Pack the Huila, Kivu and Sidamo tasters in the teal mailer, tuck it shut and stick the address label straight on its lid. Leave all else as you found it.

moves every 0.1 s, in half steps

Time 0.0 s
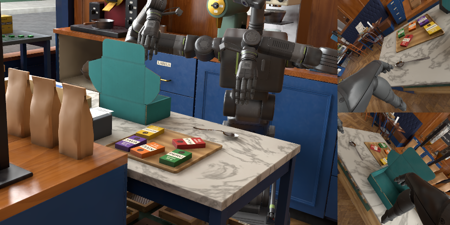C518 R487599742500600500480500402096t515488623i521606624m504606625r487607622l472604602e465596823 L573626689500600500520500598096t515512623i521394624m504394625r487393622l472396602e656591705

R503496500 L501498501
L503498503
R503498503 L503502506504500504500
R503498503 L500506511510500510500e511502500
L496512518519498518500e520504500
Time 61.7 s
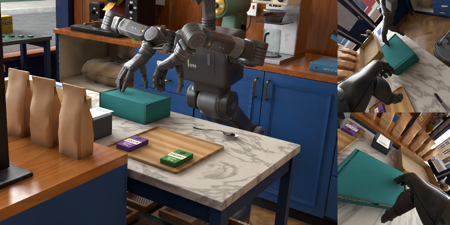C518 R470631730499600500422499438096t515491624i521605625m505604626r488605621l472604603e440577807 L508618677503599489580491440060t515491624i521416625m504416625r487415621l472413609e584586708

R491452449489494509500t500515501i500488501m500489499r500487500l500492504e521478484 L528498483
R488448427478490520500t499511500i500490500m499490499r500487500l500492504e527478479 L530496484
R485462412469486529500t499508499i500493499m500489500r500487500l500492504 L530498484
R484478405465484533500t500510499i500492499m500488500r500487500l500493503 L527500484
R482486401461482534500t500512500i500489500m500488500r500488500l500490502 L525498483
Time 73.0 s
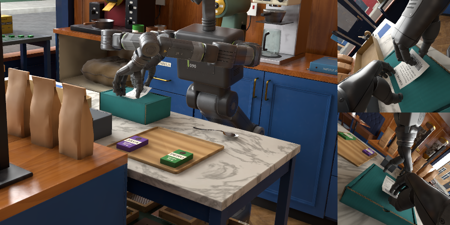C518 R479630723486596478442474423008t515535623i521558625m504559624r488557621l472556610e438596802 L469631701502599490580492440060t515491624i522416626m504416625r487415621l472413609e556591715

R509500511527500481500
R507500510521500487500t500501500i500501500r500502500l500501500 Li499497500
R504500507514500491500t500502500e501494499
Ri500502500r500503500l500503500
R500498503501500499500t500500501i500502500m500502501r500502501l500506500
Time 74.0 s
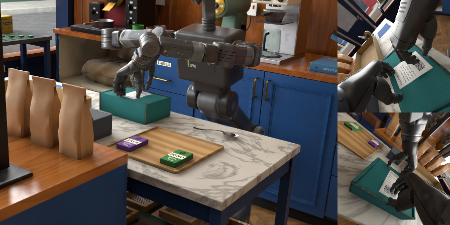C518 R481630726498600494441494420019t515530624i521564625m504564625r488565622l472567610e438595802 L469631701502599490580492440060t515491624i520416625m504416625r487415621l472413609e557591715

R451482527507498482500r500510500l500510500 L510506513
R432484537508496480500 L513506518499498499500
R423494542506498486500 L520506528i502498501
R430508537 L527506538
R454522524 L533506544500500497500
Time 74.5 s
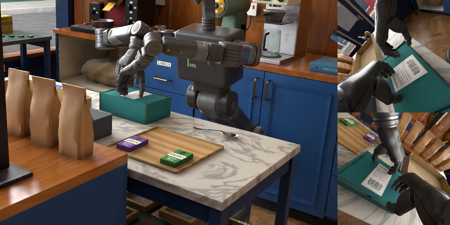C518 R466629734510599499442505419039t515520624i521574625m504574625r488575622l472577610e429598817 L472631706502599489581492442061t515491624i520414626m504416625r487415621l472413609e563590712

R482528510 L533508544i503500500
R499520501 L533508544
L534508542i503501500e534492491
L533506544i502502500
L531506542
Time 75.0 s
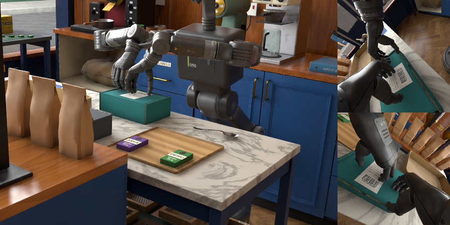C518 R463632735510600498442504419039t515520624i521574625m504573624r488575622l472577610e428600820 L479631716502599490581493442061t515491624i522414625m504416625r487415621l472413609e573588710

Rm499502501 L534506534
L536506521i500501501
L537506503
L537506488
Rm500502502 L534506477i500504500
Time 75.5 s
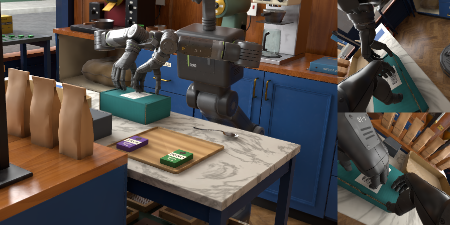C518 R463632735510600498442504419039t515520624i521574625m504574624r488575622l472577610e428601820 L487632719502599490581493442063t515491624i521411626m504416625r487415621l472413609e581589708

L527506470i500507500
L507504462i500508500e494500500
L485504458i500508500e476496504
R501506501m500503501 L471504455e460500506
L468504452
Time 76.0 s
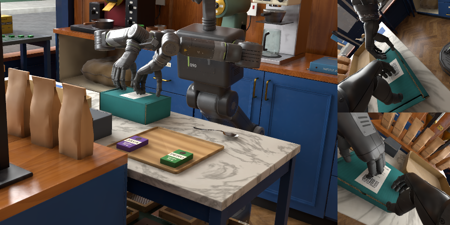C518 R463632736509600498442504419039t515520624i521574625m504574625r488575622l472577610e428601819 L487631711502600490581493441060t515491624i522416626m504416625r487415621l472413609e579589708

L470504451
Rm500503502 L471504449i498504499
L470504451
L471504452i498505500
L473502454i498505500
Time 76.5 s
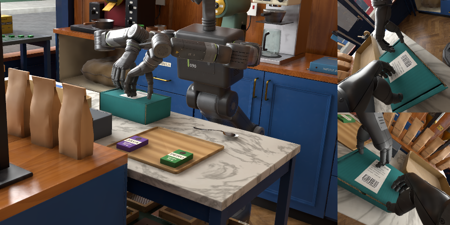C518 R463632736509600498442504419039t515520624i521574625m504574625r488575622l472577610e428601819 L479631700502600491581493441059t515491624i521418625m504416625r487415621l472413609e568591711

R501502501 L477500458
R500488503m500504501e500486503 L490484470i499500500
R497468506m500504501 L505462480i499499501
R490442510 L527434484i500497501
R482428519m500498499 L548424483i501497500e527460498
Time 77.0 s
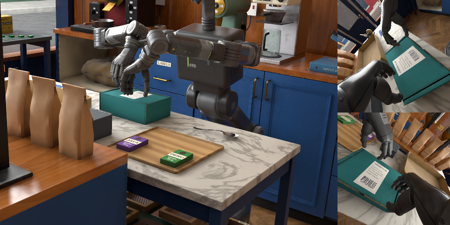C518 R462627736510600499442505419041t515519624i521574625m504577626r488575622l472577610e428597820 L477625693503599490581492441059t515491624i520419626m504416625r487415621l472413609e562588713

R465426530 L575430475i501497500
R448434539 L592442472
R437442544m500499500 L599452471
R437450544 L596456474
R449460537 L580464478e558488492
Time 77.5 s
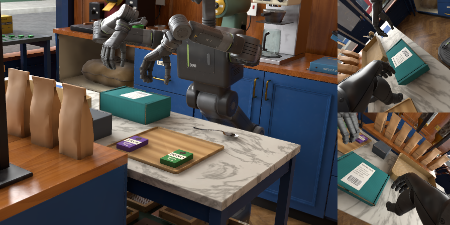C518 R450612745510599499442505419040t515519624i521574625m504575625r488575622l472577610e425592831 L497611686503599489581492442060t515491624i521416626m504416625r487415621l472413609e578583710

R465472527 L558472484e538488498
R482486516 L531486491
R493492507
hold
hold
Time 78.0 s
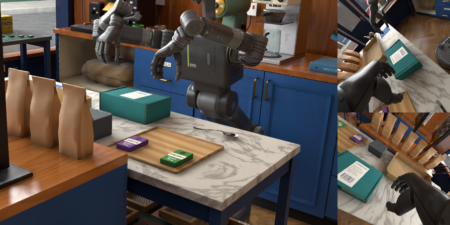C518 R445608749510599499442505419039t515519624i521574625m504575625r488575622l472577610e424591835 L505608683503599490581492442060t515491624i521416626m504416625r487415621l472413609e584581709

hold
hold
hold
R503498500
hold
R503498500
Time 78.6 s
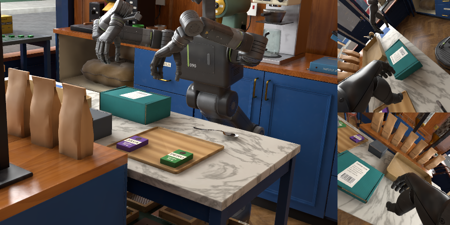C518 R445608749510600499442505419039t515519624i521574625m504575625r488575622l472577610e424591835 L505608683503599490581491442060t515491624i521416626m504416625r487415621l472413609e584581709

hold
hold
hold
hold
hold
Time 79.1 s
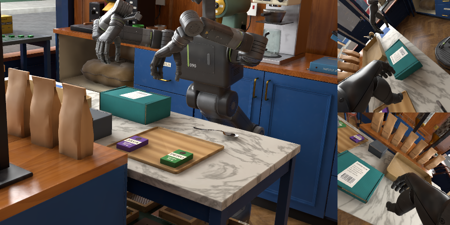C518 R445608749510600499442505419039t515519624i521574625m504575625r488575622l472577610e424591835 L505608683503599490581491442060t515491624i521416626m504416625r487415621l472413609e584581709

hold
hold
hold
hold
hold
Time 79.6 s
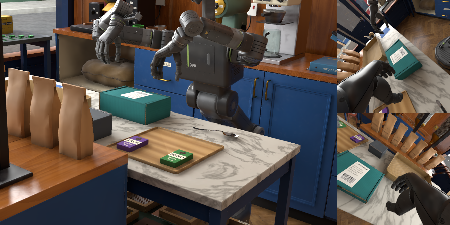C518 R445608749510600499442505419039t515519624i521574625m504575625r488575622l472577610e424591835 L505608683503599490581491442060t515491624i521416626m504416625r487415621l472413609e584581709

done
